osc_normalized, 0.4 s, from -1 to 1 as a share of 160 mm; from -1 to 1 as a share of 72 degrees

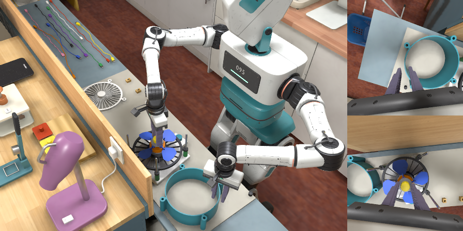R 508 -64 148, 0 1 -100, -24 -97 -1, 41. L 466 279 119, 0 0 -100, 47 -88 0, 26. Base. Camera 1010 739 1272, -41 -56 -72, -81 58 1

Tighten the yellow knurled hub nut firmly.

[-0.001, 0.001, -0.002, -0.006, -0.006, 0.633, 0.98, 0.000, 0.000, 0.000, 0.000, 0.000, 0.000, 0.60, 0.000, 0.000, 0.000]
